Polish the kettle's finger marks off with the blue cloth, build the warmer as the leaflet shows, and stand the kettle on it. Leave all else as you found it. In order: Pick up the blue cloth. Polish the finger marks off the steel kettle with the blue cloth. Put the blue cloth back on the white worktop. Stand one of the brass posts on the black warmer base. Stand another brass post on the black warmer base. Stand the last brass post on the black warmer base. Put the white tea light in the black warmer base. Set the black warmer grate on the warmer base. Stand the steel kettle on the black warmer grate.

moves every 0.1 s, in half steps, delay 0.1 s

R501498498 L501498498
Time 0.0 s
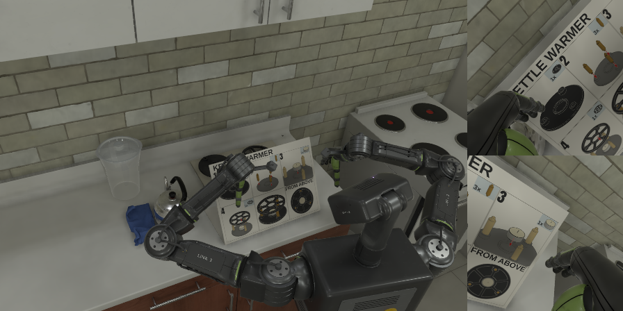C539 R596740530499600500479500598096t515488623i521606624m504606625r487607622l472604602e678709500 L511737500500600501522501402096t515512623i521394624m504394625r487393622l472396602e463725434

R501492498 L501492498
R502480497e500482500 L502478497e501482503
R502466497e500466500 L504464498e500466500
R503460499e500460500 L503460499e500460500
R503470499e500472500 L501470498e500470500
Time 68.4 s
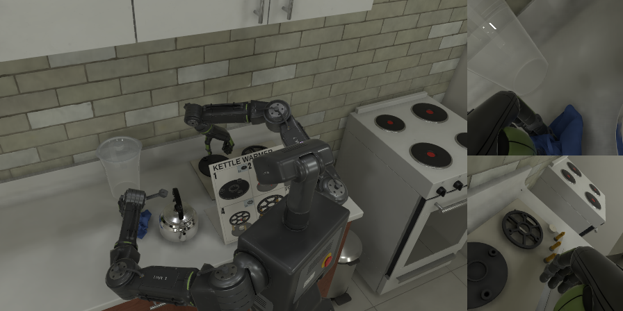C539 R495753572498600498589502546046t515516624i521577625m504577625r487577622l472579610e547691543 L423791517501600500542500409001t506464625i521453625m503443628r487452622l472452609e439746418

hold
hold
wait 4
Ri500501500
Rt500493502i501508502m500505501r500495498l500499500
Rt500483501i501517501m501514501r501480487l503484497
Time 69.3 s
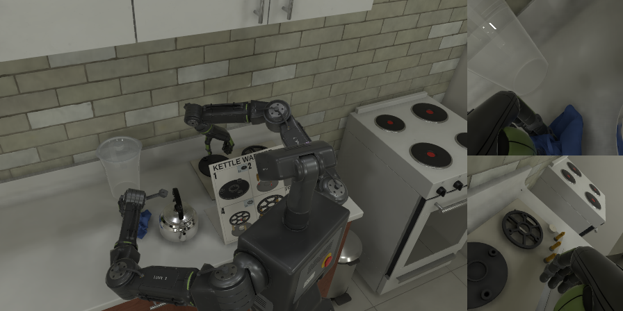C539 R495753572498600498589502546049t515515624i521580626m504578625r487576621l472579610e547691543 L423791517501600500542500409001t506464625i521453625m503443628r487452622l472452609e439746418

Rt500476500i502524499m502523501r502464465l506465482
Rt500479497i502517498m502523499r502470452l506462460
Ri501511498m501516499r501485461l503477456
Rr501497483l501495470
Rl500501488
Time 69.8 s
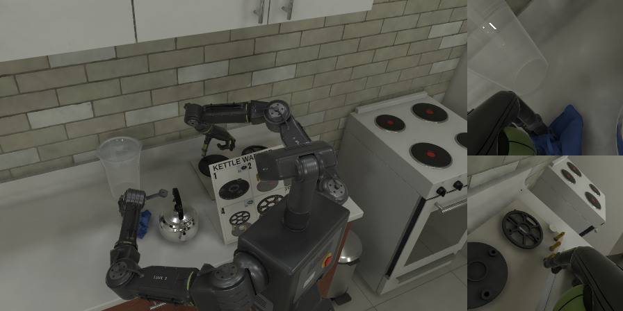C539 R495753572498600498589502546096t515489623i523605625m506606626r490539570l479538563e547691543 L423791517501600500542500409001t506464625i521453625m503443628r487452622l472452609e439746418

Rt500499500r501500498
Rt500501501i500499500m500499499r500501496l500500498
R525508501500504500500t500519502i500488501m500488500 Lt510484495i499504498m501508496r500498500l500497500
R564524508502512501500t500517502m500488500 Lt510497498i500491501m501498497r500488501l498488501
R587536515502516501500i501492499m500488500 Lt509510499i500481501m501488499r499480500l499481501
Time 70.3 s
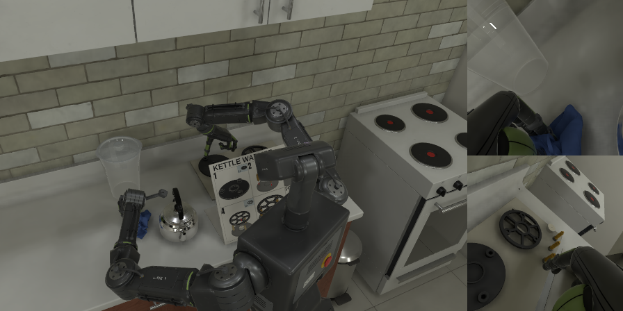C539 R501755572498600499591502542078t515502625i523593627m506597625r490540566l478539559e552692546 L423792517501600500542500409003t507464624i521450625m503442628r487449622l472448610e439746418

R593538515501516498500t500508499i501493499m500488500 Lt508514500i500479501m501488499r500484500l500481500
R591538515501516498500t500510500i500491500m500488500e562510523 L503496499t504515500i499482499m501488498r501492499
R589538514501516498500t500512500i500489500m500488500e562510518 Lt501507500i500492499m500495498r501493500l501493499
R587538513501516498500t500511500i500489500m500488500 Li500498500m500498499l501496499
R587538513501516498500t500508500i500489500m500490500
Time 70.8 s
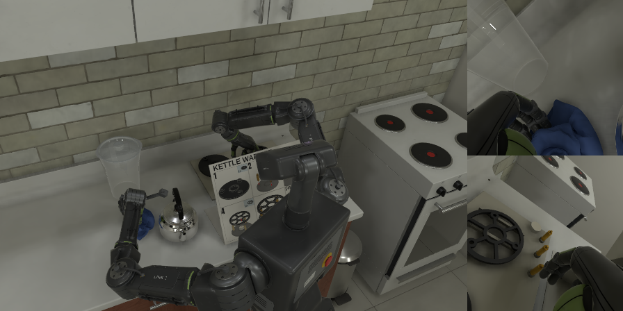C539 R526767577499600500596501528048t515517625i524580626m506579625r490540566l478539559e572695552 L424791517501600500542500409035t515478624i521428625m504428625r487429622l472428609e439746418

R589540514501516498500t500503499i500498499m500497499r500500499
R590542512501514498500t501513497i499493498m500493498r500500497l501501498 L501496498t500501500i500499500m500499500r500498500l500498500
R566530507500508500500t500503499i500496499m500497499r500500499l501500500 L499480497t500504500i500496500m500496500r500496500l500496500
R527510502500504500500t501511498i499491499m500493499r500501498l500500499 L496456494
R505498498t500499501i500501501m500500501r500500501l500500501 L491442490l500497500
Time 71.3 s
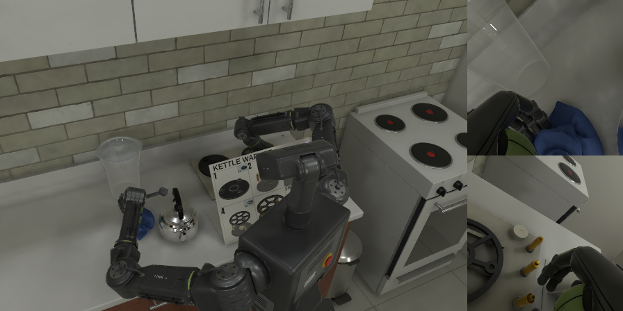C539 R544776581499600500598501518028t515527623i523570624m506570624r490540565l479539558e586700554 L423787517500600500542500409041t515481624i521425626m504425625r487425622l472423609e439744418

Rt500495501m500502501l500500501 L491440490
Ri501504501r500500502 L494444483
R501498498 L499450470
L504460446
L508472421e481488430
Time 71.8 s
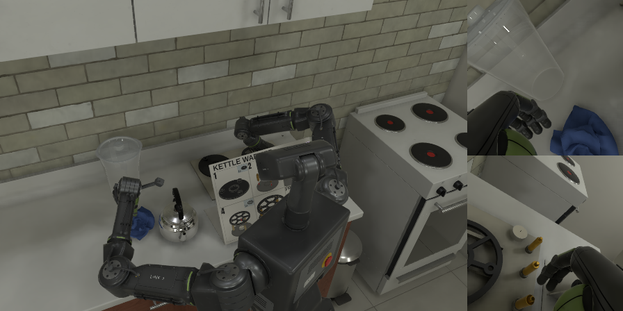C539 R544776581500600500598500518035t515522624i524572625m506572625r490540566l479539559e586700554 L422773511500600500542500409042t515482624i521425626m504424625r487424622l472422609e435739412

L507478406
L509480402
L511482403
L511484403498500499500
L512482404
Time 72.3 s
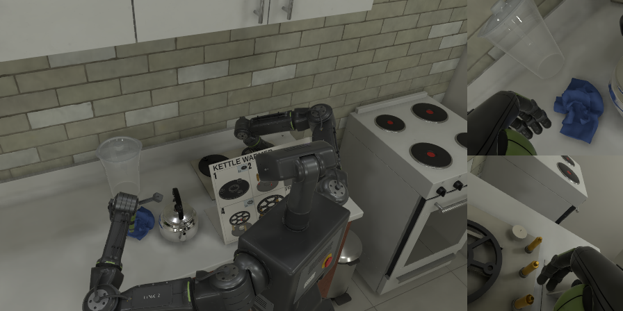C539 R544775581500600500598500518035t515522624i524572625m506572625r490540566l479539559e586700554 L424768485500600501543501410042t515482624i521425626m504424625r487424622l472422609e433736387

L511482403
L508486430
L504494467
hold
hold
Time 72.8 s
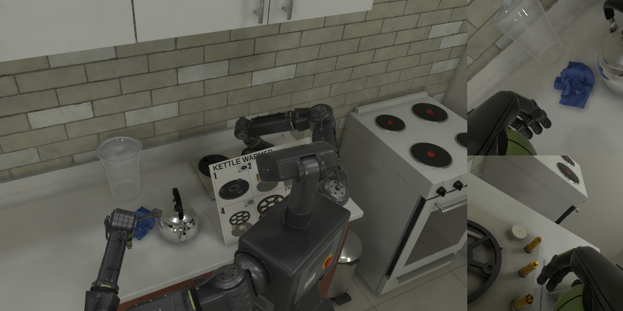C539 R544775581500600500598500518035t515522624i524572625m506572625r490540566l479539559e586700554 L426766470500600500543500410042t515482624i521425626m504424625r487424622l472422609e435733373

hold
hold
hold
hold
hold
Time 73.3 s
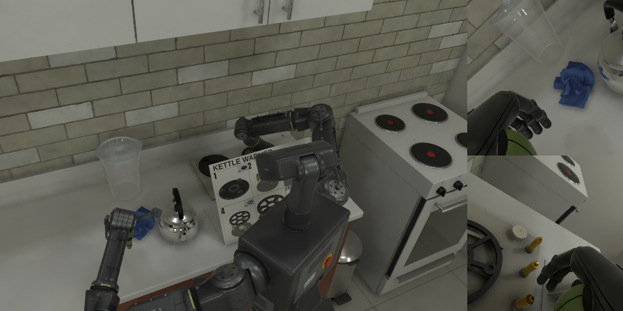C539 R544775581500600500598500518035t515522624i524572625m506572625r490540566l479539559e586700554 L426766471500600500543500409042t515482624i521425626m504424625r487424622l472422609e435733373

hold
R503518499e488502502 L501498498
R503538499
R503546499
R504542500e493532506
R504524500500500500500e500528504
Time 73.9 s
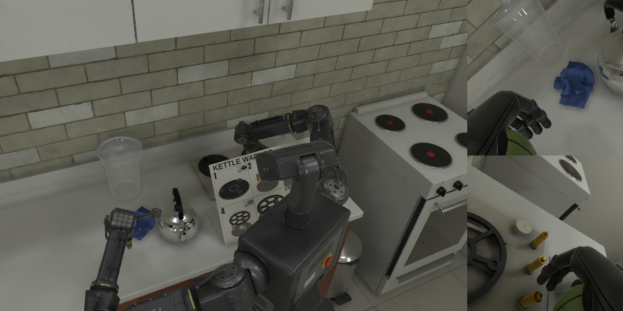C539 R544784581500600500598500518035t515522624i524572625m506572625r490540566l479539559e584704555 L426766471500600500543500409042t515482624i521425626m504424625r487424622l472422609e435733373

R503506497
hold
Rt500504500i500495500m500496500
hold
Rt500504500i500495500m500496500
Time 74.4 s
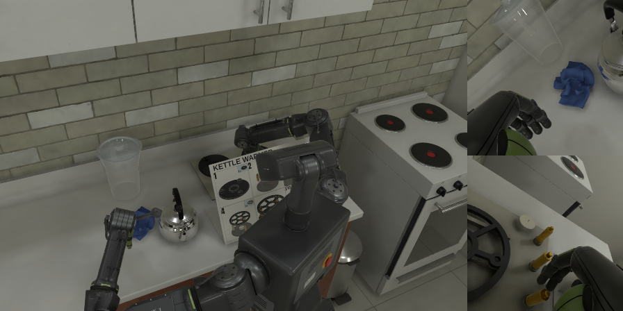C539 R544786581500600500598500518031t515524624i524570625m506570625r490540566l479539559e584706555 L426766471500600500543500409042t515482624i521425626m504424625r487424622l472422609e435733373

Rt500503500i500495500m500496500
Rt500503500i500495500m500496500
Rt500503500i500495500m500496500
Rt500503500i500495500m500496500
Rt500503500i500495500m500496500
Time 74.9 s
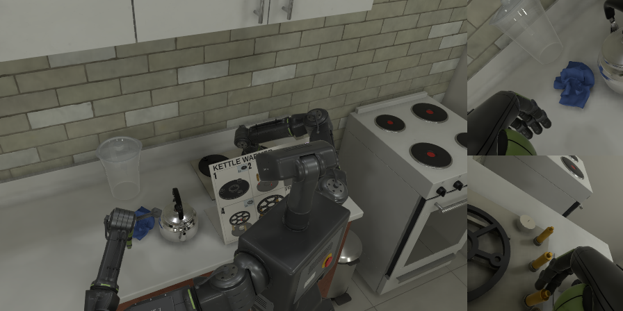C539 R544786581500600500598500518020t515528624i524562625m506564625r490540566l479539559e584706555 L426766471500600500543500409042t515482624i521425626m504424625r487424622l472422609e435733373

Rt500503500i500495500m500496500
Rt499498500i500494500m500496500
Ri500494500m500496500
Ri500500499m500496500
Rm500495500
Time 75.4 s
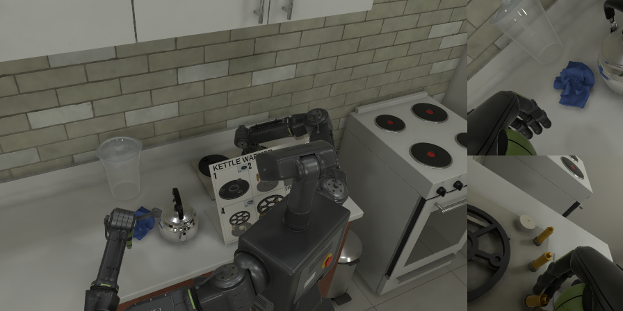C539 R544786581500600500598500518013t515528624i524555626m506558625r490540566l479539559e585706555 L426766471500600500543500409042t515482624i521425626m504424625r487424622l472422609e435733373

Rm500495500
Rm500495500
Rt501504499i499500500m500500499
Rt501509498i499497499m500499498r500500498l500500499
Rt500505500i500497500m500498500r499500500l500500501
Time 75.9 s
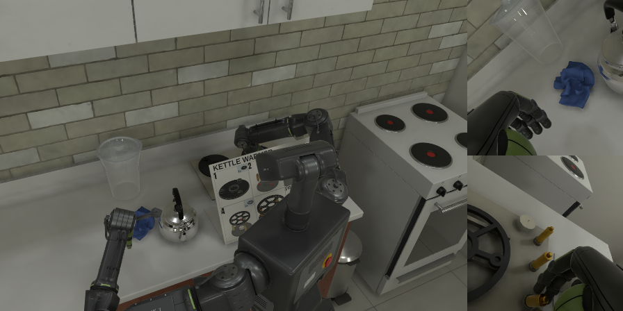C539 R544786581500600500598500518010t515529624i524557625m506552625r490540566l479539559e584706555 L426766471500600500543500409042t515482624i521425626m504424625r487424622l472422609e435733373

Rt500500501i500501500m500501501
Rt500503500i499498499m500499500r500500499l501500500
Rt501509497i498496498m500498498r501500497l501500497
Rt501507498i499496499
R501492498t501507498i499494499m500496499r500500497l501500497
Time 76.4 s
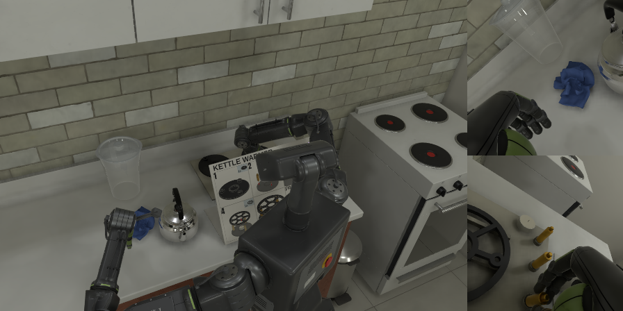C539 R544786581500600500598500518007t515533624i523558625m506552624r490540564l479539558e584706555 L426766471500600500543500409042t515482624i521425626m504424625r487424622l472422609e435733373

R500466500r500500497l501500497
R498440499500498500500m500497499
R488440504500492500500t501507499i499494498r500500497l500500498 L501498496
R473456509500484500500t501508498m500497498r500500497l500500498
R458474513500474500500t501510497i499493497l500500498
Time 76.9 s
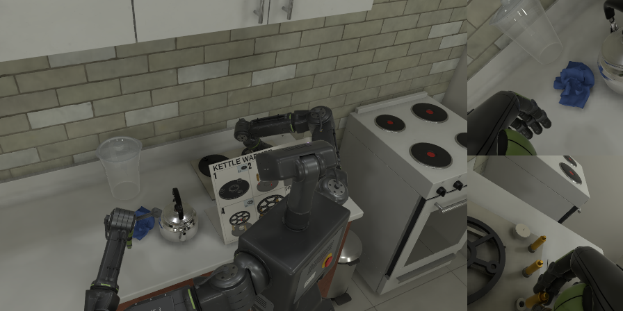C539 R542776582500600500598500522006t515533624i524557626m506550624r491540560l479539554e585702555 L426766470500600500543500409042t515482624i521425626m504424625r487424622l472422609e435733373

R448488518500468500500t501511497m499496498r500501498l500501498
R442496522500466500500t501511497i499492497e451494498
R442498522500464500500t501511497r499501499e452492496
R444498521502464501500i498491497r499501499l500501499
R444496521502464501500t502511497i497490497
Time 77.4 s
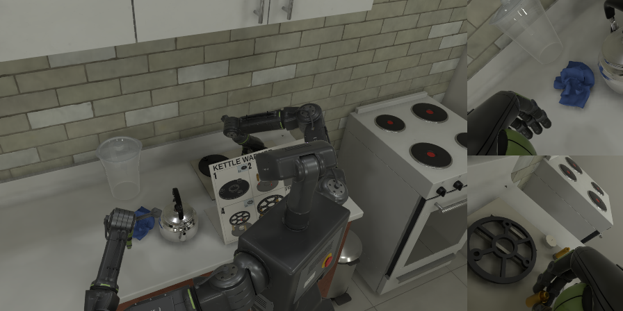C539 R527774588500600499586500551003t515534624i525557625m505548623r490541557l479540552e574700554 L426766471500600500543500409042t515482624i521425626m504424625r487424622l472422609e435733373

R442496522500464500500
R442496522500464500500i497489496m501498500r500501499l500501499
R442498522502464501500
R444498523501464503500e473518498
R444498523501464503500
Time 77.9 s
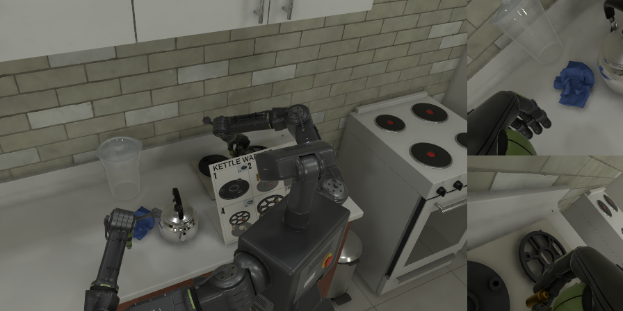C539 R511774594501600500564500577003t515534624i524557626m506547624r490542556l478542551e564702553 L426766470500600500543500409042t515482624i521425626m504424625r487424622l472422609e435733373

R444498521502464501500
R442496520502464501500
R442498522499464502500
R444498523499464502500m499500500r500501500
R445498524502464501500
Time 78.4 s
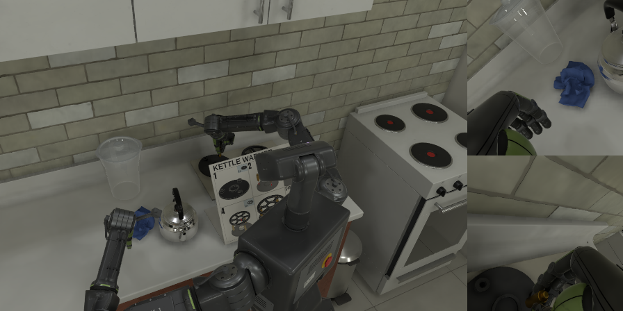C539 R494774600501600499534501594003t515534624i524557626m506547624r490542556l478542551e556706551 L426766470500600500543500409042t515482624i521425626m504424625r487424622l472422609e435733373

R449500521502464501500
R457506517501468503500
R470522510501480503500
R485538505e474522490
R495528502e480516492
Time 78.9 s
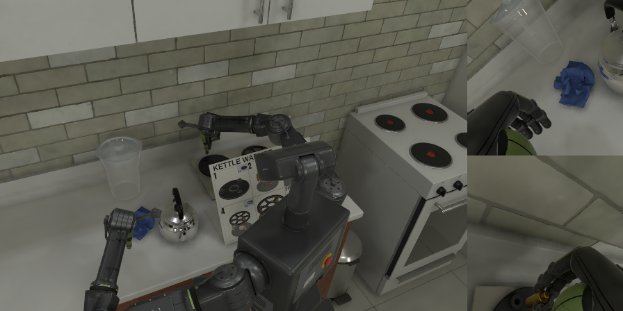C539 R482778605501600500508500600003t515534624i524557626m505547624r490543556l478542551e549711549 L426766470500600500543500409042t515482624i521425626m504424625r487424622l472422609e435733373

hold
hold
hold
hold
hold
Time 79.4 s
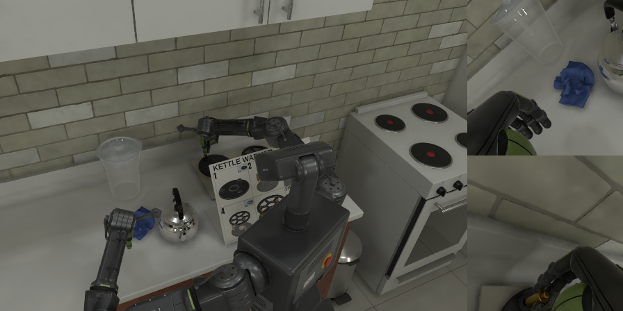C539 R482780605500600500509500600003t515534624i524557626m505547624r490543556l478542551e548712549 L426766470500600500543500409042t515482624i521425626m504424625r487424622l472422609e435733373

R501502503503500499500
R502506505503500497500
R503506503
R504506500
R505508498
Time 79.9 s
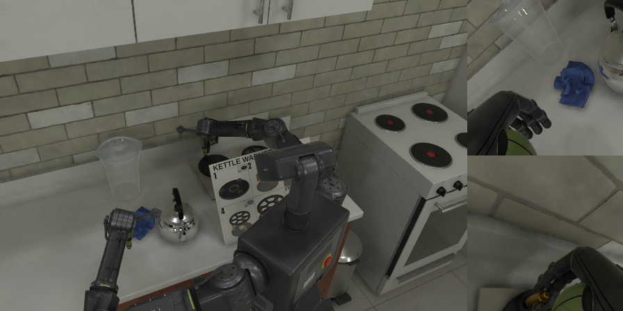C539 R482782607501600502509498600003t515534624i524557626m505547624r490543556l478542551e547713548 L426766470500600500543500409042t515482624i521425626m504424625r487424622l472422609e435733373

R505508498
R503508499
R503506499
R503502499i498488495m501501500
R503502499
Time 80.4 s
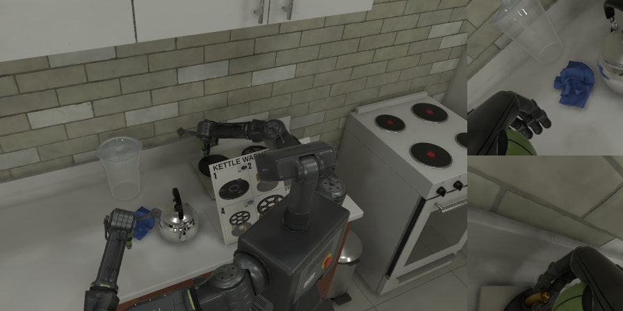C539 R482784607501600502509498600003t515534624i524557626m506547624r490543556l478542551e547714548 L426766470500600500543500409042t515482624i521425626m504424625r487424622l472422609e435733373

R503502499
hold
Rt502508498i497492497
Rt501503499i499497499
Rt500499500i500501500m500501500
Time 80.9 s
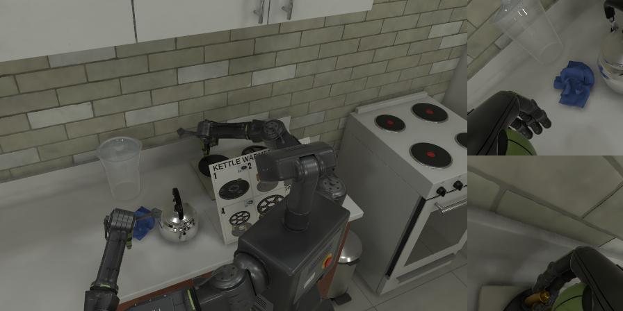C539 R482784607501600502509498600004t515534624i524557626m506548624r490543556l478542551e547715548 L426766470500600500543500409042t515482624i521425626m504424625r487424622l472422609e435733373

Rt500497500i501503500m500504500
Rt500495500i500505500m500506501
Rt500487500i500513499m500516501r500498503l500498504
Rt500491500i499510499m500519501r500498506l500499503
Rt500497500i499506500m500514501r500500505l501498506
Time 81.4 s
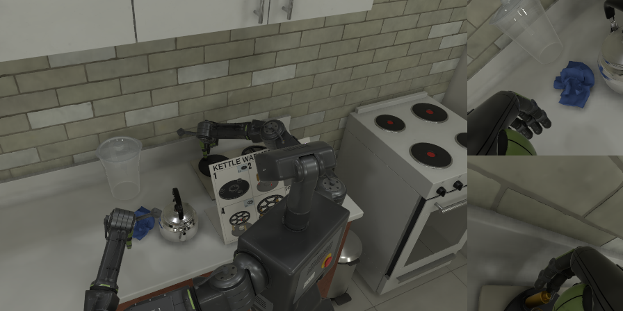C539 R482785607501600502509498600028t515523624i525568625m506563624r490541559l478540553e547715548 L426766471500600500542500409042t515482624i521425626m504424625r487424622l472422609e435733373

Rr500500503l501499503
Rr500500502l500500502
R503492499r500500502l500500502
R503466499r500500502
R505440498r500500502
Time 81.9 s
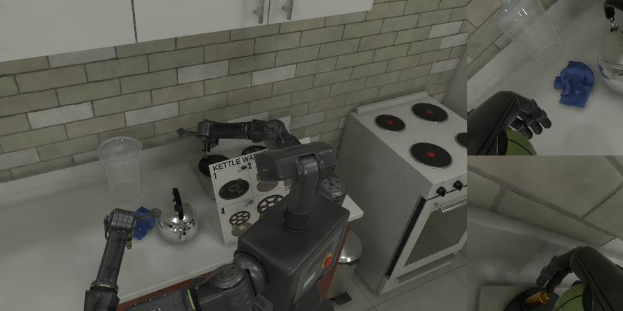C539 R482782607502600502509498600030t515524624i524569625m506569625r490541563l478539558e547713548 L426766470500600500543500409042t515482624i521425626m504424625r487424622l472422609e435733373

R518434492500504500500l500500502
R536442486500510500500r500499501
R559458481499516502500r500499501e551458514
R581472474499524502500r500499501
R594478470500528500500l501500500
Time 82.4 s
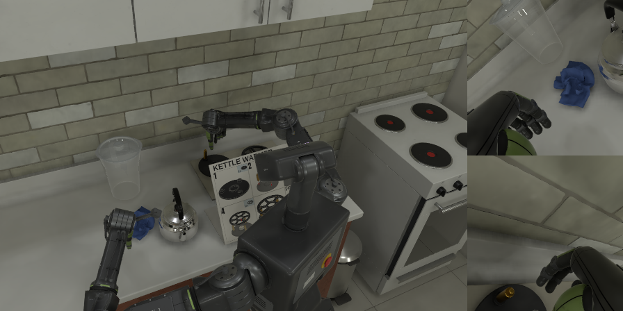C539 R494768603501600502521498598030t515524624i524569625m506569625r490540565l478539559e560702552 L426766470500600500543500409042t515482624i521425626m504424625r487424622l472422609e435733373

R594480469498528499500
R594478469498526499500
R594478469498526499500e569484504
R594480469497528501500e571486500
R592480470497528501500e570492498
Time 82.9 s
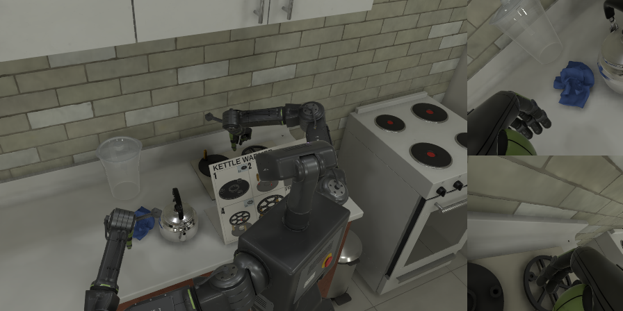C539 R519763595500600501545499589030t515525624i524569625m506569625r490540566l479539559e582697554 L426766470500600500543500409042t515482624i521425626m504424625r487424622l472422609e435733373

R592480470498528499500
R592480468498528499500
R592478468498528499500
R586480472498526499500
R554488483498516499500
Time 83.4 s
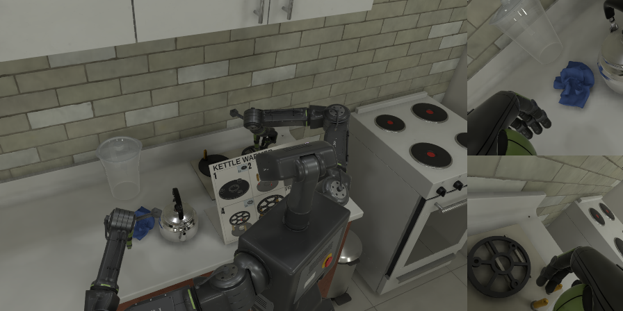C539 R544758587499600500566500575030t515524624i524569625m506569625r490540566l479539559e602700552 L426766470500600500543500409042t515482624i521425626m504424625r487424622l472422609e435733373

R518494492
hold
R498498499
hold
hold
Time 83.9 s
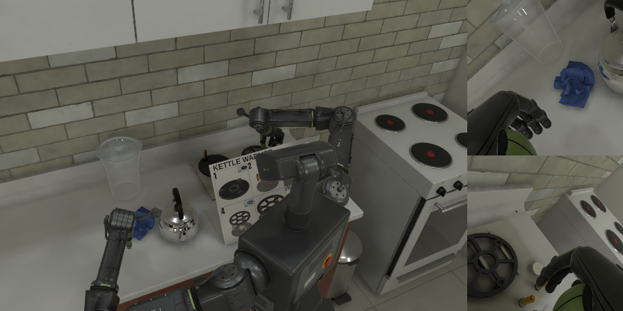C539 R546757586500600500568500574030t515524624i524569625m506569625r490540566l479539559e604700551 L426766471500600500543500409042t515482624i521425626m504424625r487424622l472422609e435733373

B498497503
B493490512
B486479525
B479468537
B474459547
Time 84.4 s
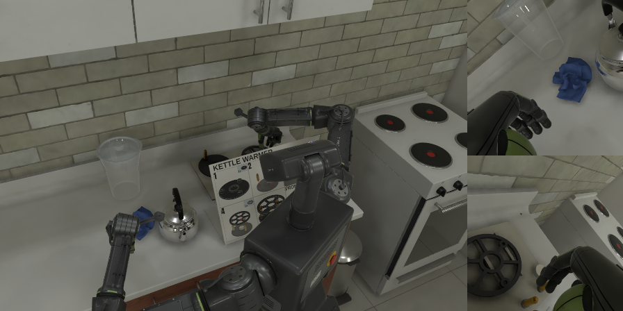C539 R544757587500600500562500578030t515524624i524569625m506569625r490540566l479539559e606700557 L432766464501600500549500413042t515482624i521425626m504424625r487424622l472422609e449733368

B471453554
B468448560
B468448561
B469449559
B471454553
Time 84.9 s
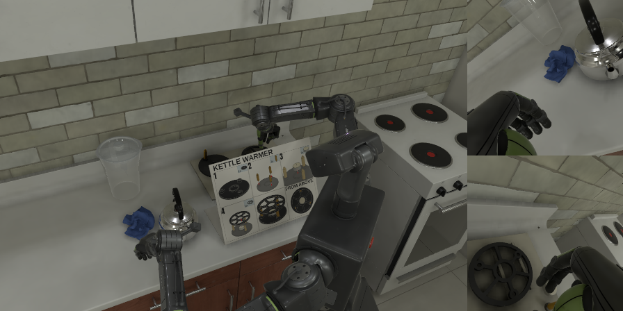C539 R541757593500600500544500590030t515525624i524569625m506569625r490540566l479539559e605700577 L459765448500600500567500425042t515482624i521425626m504424625r487424622l472422609e495733358

B475461545
B481470535
B488480523
B494491511
hold
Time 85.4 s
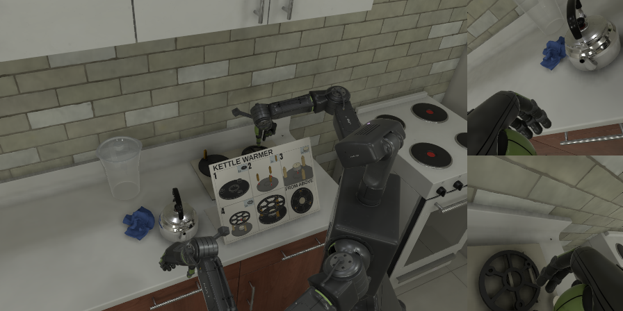C539 R539757597500600499533501594030t515525624i524569625m506569625r490540566l479539559e604700587 L474765443500600500575500434042t515482624i521425626m504424625r487424622l472422609e520733356

hold
hold
hold
hold
hold
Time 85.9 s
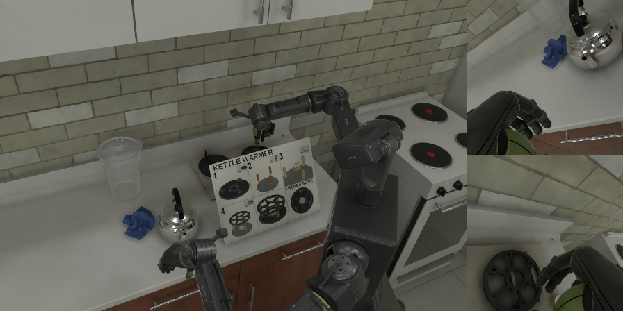C539 R538757596500600500533500594030t515525624i524569625m506569625r490540566l479539559e605700587 L473766442500600500575500434042t515482624i521425626m504424625r487424622l472422609e519733356

hold
R500498497
hold
R503498497500502500500
R520508491500514500500
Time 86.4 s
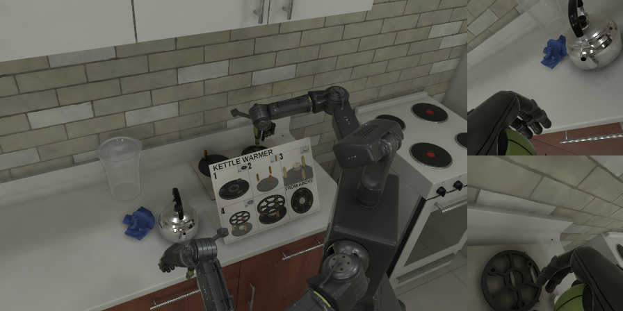C539 R538757596500600500534500594030t515524624i524569625m506569625r490540566l479539559e605700587 L473766442500600500575500434042t515482624i521425626m504424625r487424622l472422609e519733356

R537522483500526500500
R544528482500532500500
R542528480501534499500
R540528480501536499500
R538528482500536500500
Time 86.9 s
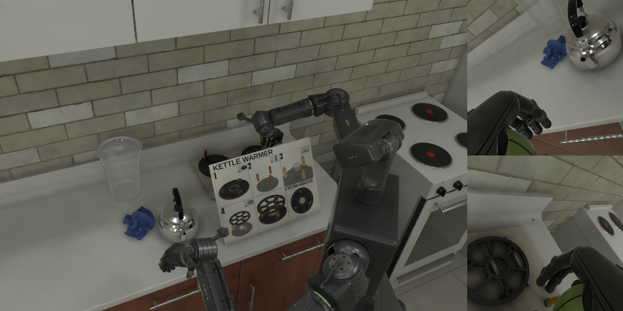C539 R548765591500600500560500580030t515525624i524569625m506569625r490540566l479539559e606704587 L473766442500600500575500434042t515482624i521425626m504424625r487424622l472422609e519733356

R547540479500536500500
R555552476500532500500
R541538482500520500500e514510503
hold
hold
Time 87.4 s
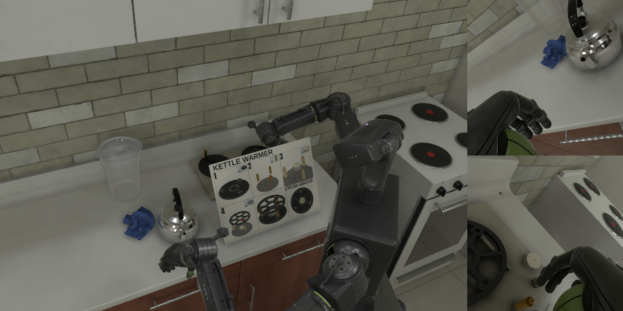C539 R558775587500600501576500565030t515525624i524569625m506569625r490540566l479539559e609707588 L473766442500600500575500434042t515482624i521425626m504424625r487424622l472422609e519733356

R500498497
R500500497
R501518499
R504538499
R504548499500502500500
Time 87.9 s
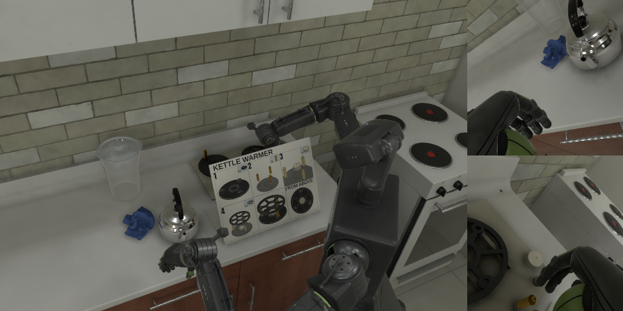C539 R558779587500600500576500565030t515525624i524569625m506569625r490540566l479539559e608708588 L473766442500600500575500434042t515482624i521425626m504424625r487424622l472422609e519733356

R503546497
R503530497
hold
hold
R501496499t500504500i500495500m500496500
hold
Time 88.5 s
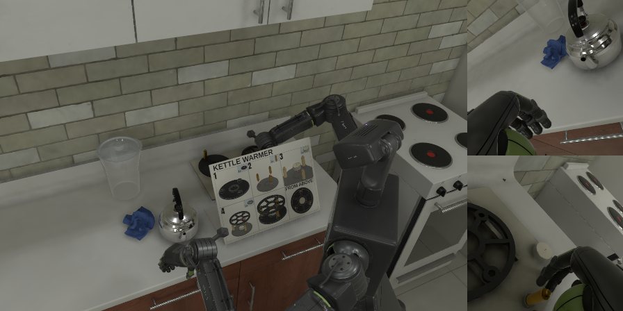C539 R558786587500600500577500564030t515525624i524569625m506569625r490540566l479539559e606710588 L473766442500600500575500434042t515482624i521425626m504424625r487424622l472422609e519733356

Rt500504500i500494500m500495500
Rt500504500i500494500m500495500
Ri500494500m500496500
Rt500503500i500494500m500495500
Rt500503500i500494499m500495500
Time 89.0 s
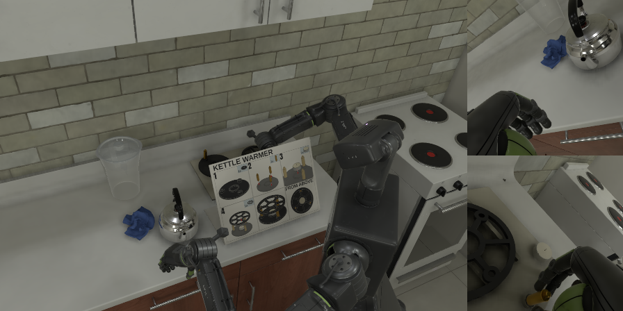C539 R558786587500600500577500564015t515531624i524560626m506561625r490540566l479539559e606710588 L473766442500600500575500434042t515482624i521425626m504424625r487424622l472422609e519733356

Rt500504500i500494499m500495500
Rt500499500i500499500m500495500
Rm500495500
Rt501502500i499499500m500500499
Rt501508498i499496499m500500499
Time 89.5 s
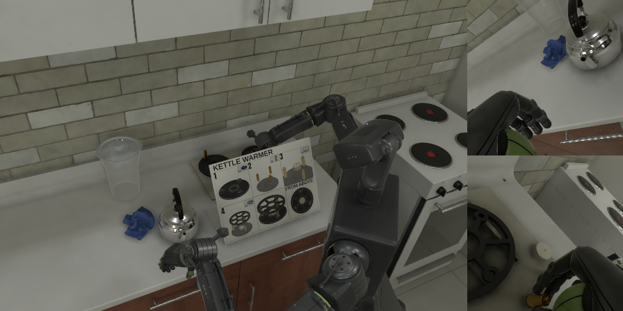C539 R558786587500600500577500564011t515530624i524557626m506555626r490540566l479539559e606710588 L473766442500600500575500434042t515482624i521425626m504424625r487424622l472422609e519733356

Rt501513497i499495498m500498498r500500497l500500497
Rt500510497
R501494499i499494498m500496499r500500497
R501468499t501508498r500500497l501501498
R497438500500498500500i498494498m499495498l501501498
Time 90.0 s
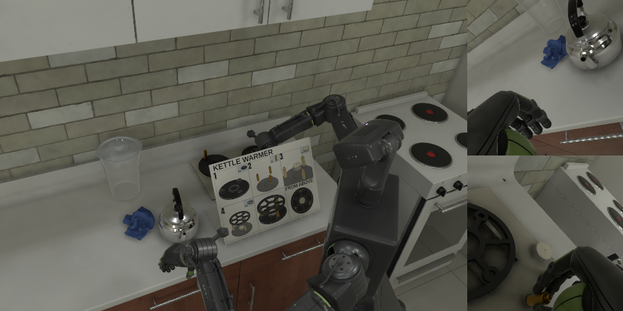C539 R558785587500600500577500564007t514534624i525556626m507556625r490540562l479540557e607710588 L473766442500600500575500434042t515482624i521425626m504424625r487424622l472422609e519733356

R480438506500492500500r500500497l501501498
R456454513500486500500t502510497r500500497l500500498e472476494
R429474523500480500500t502512497i499493498m500495498l500500498e443472489
R408490530500474500500t502512496r500501498l500500498
R401498531500470500500i498492497m500495497l500500498
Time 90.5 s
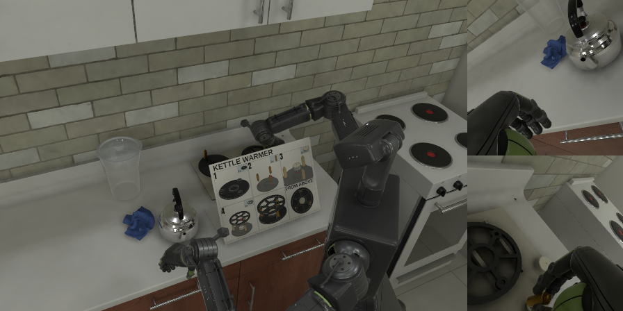C539 R546773591500600500568500573007t515534624i524556626m506555625r491540558l479540553e598704586 L473766442500600500575500434042t515482624i521425626m504424625r487424622l472422609e519733356

R402498533500470500500m500494497r499501498l500501498
R402498533501470501500r499501499e426492475
R404498531501470501500
R407500531501470501500r500502499
R414506530500470503500
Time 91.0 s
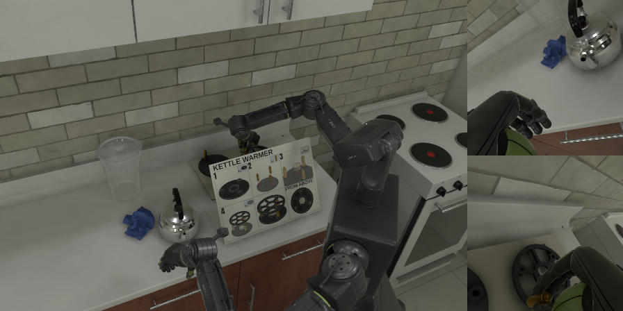C539 R519773600501600499545500589007t515534624i524556626m506555625r490542557l478541551e579703580 L473766442500600500575500434042t515482624i521425626m504424625r487424622l472422609e519733356

R441524520501480501500
R470538510501492501500
R492530503
hold
hold
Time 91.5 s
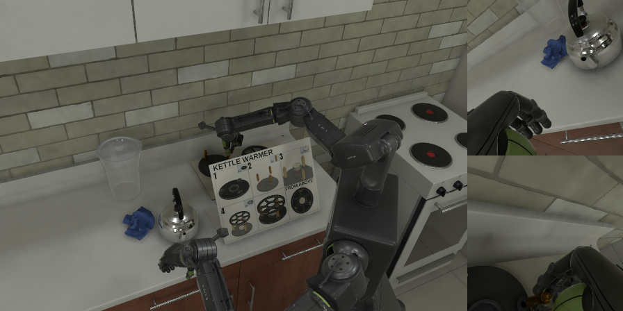C539 R507780604501600500534500594007t515534624i524556626m506555625r490543556l478542551e572708577 L473766442500600500575500434042t515482624i521425626m504424625r487424622l472422609e519733356

hold
R501502499
R500506500499500499500
R500508500
R503508500
